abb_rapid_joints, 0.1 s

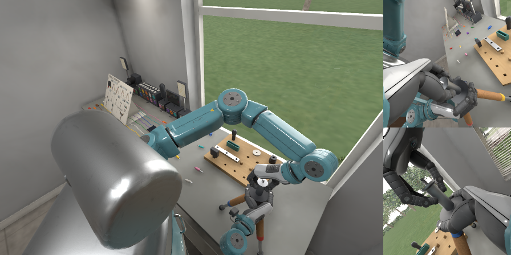R joints 49 4 -83 97 150 41 -18, 421 228 233, 8 99 -9, 100 -9 -3, 34, tips 15 21 123, 23 74 124, 6 68 124. L joints 115 26 -111 86 125 -113 -152, 421 199 291, 0 0 -100, 88 -48 0, 18, tips 14 -30 124, 24 -62 126, 6 -64 125. Torso joints 344. Base. Camera 215 -142 863, -4 76 -65, 100 0 -6
T_ROB_R: MoveAbsJ [49.4,4.3,-83.5,97.1,149.6,40.8,-17.7], vmax, fine, tool0;
T_ROB_R: g_MoveTo 34.5;
T_ROB_R: Set_thumb [15.4,21.3,123.1];
T_ROB_R: Set_index [23.3,74.0,124.0];
T_ROB_R: Set_middle [6.3,67.6,124.0];
T_ROB_L: MoveAbsJ [114.9,25.6,-110.8,85.6,125.5,-112.6,-151.7], vmax, fine, tool0;
T_ROB_L: g_MoveTo 17.8;
T_ROB_L: Set_thumb [14.3,-30.2,124.2];
T_ROB_L: Set_index [24.2,-62.3,125.5];
T_ROB_L: Set_middle [6.3,-63.7,125.3];
Set_torso [344.0];
Set_base [0.0,0.0,0.0];

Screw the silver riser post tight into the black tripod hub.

T_ROB_R: MoveAbsJ [49.4,4.3,-83.5,97.1,149.3,40.8,-17.9], vmax, fine, tool0;
T_ROB_R: g_MoveTo 19.9;
T_ROB_R: Set_thumb [13.5,37.1,120.2];
T_ROB_R: Set_index [22.5,63.0,122.2];
T_ROB_R: Set_middle [6.5,59.7,121.0];
T_ROB_L: MoveAbsJ [118.1,23.8,-113.9,90.1,121.7,-111.8,-162.9], vmax, fine, tool0;
T_ROB_L: g_MoveTo 18.2;
T_ROB_L: Set_thumb [14.3,-29.2,124.2];
T_ROB_L: Set_index [24.2,-63.3,125.5];
T_ROB_L: Set_middle [6.3,-64.7,125.3];
Set_base [-0.1,0.2,0.0];
